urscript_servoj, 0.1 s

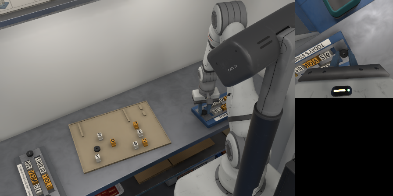R joints 23 42 120 -1 17 1, 472 -176 48, 1 -1 -100, 40 92 -1, 27. Torso joints 587. Base. Camera -361 558 1159, 64 -34 -68, -50 -86 -4
servoj([0.4009, 0.7251, 2.0997, -0.0172, 0.3035, 0.0254])
rq_move(193)
set_torso([0.587])
set_base([0.000, 0.000, 0.0000])

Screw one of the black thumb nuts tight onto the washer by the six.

servoj([0.4028, 0.7281, 2.0978, -0.0069, 0.3040, 0.5019])
rq_move(255)
